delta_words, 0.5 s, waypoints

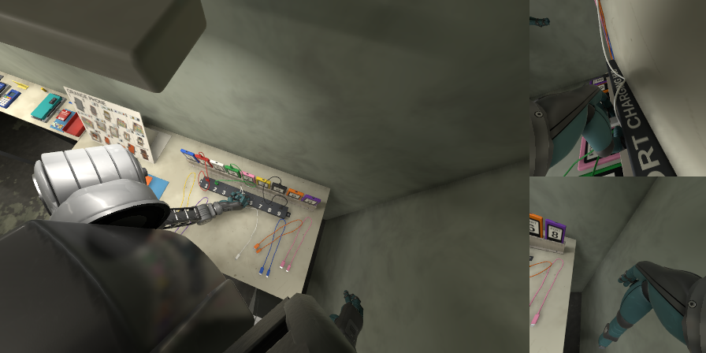R 231 714 -212, -1 100 -1, 80 1 60, 96, tips 15 -12 123, 21 106 124, 4 106 125, -13 107 122. L -109 928 223, 40 32 86, -91 8 40, 9, tips 17 -31 106, 17 -67 109, 7 -43 73, -10 -40 65. Base. Camera 972, 0 95 31, 100 0 0

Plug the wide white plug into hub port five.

R left 1 down 1 away 1 tipaway 1 tipleft 1 L left 6 up 4 near 7 tipaway 0 close 1t502503501i501508496m500500502r500500500 B500500500
